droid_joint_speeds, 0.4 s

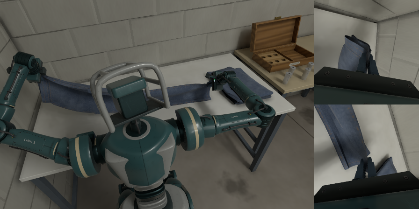R joints 89 98 -87 101 -80 48 -82, 468 -515 904, 69 15 -71, 72 -21 66, 8. L joints 139 64 -105 90 87 -88 104, 519 423 1143, 61 16 -78, 79 -19 58, 7. Torso joints 268. Base. Camera -443 0 1673, 73 -13 -67, -24 -97 -7

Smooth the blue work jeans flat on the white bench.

[-0.01, 0.02, -0.01, 0.02, 0.01, -0.08, 0.10, 0.95, -0.03, -0.36, 0.06, -0.43, 0.01, -0.01, -0.18, 0.95, 0.000, 0.000, 0.000, 0.000]
